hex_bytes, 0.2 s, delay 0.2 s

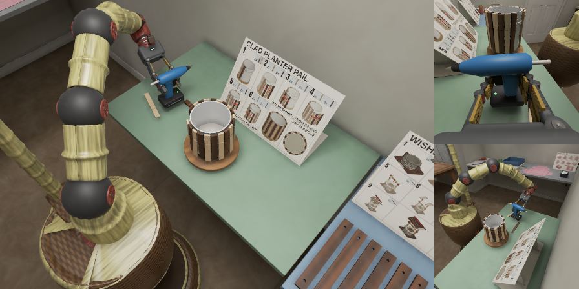R -184 887 866, 49 49 -72, -81 -5 -59, 54. Base. Camera 1001, 0 83 55, 100 0 0

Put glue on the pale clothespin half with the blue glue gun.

74672F7EC8B28087BA97F800800800
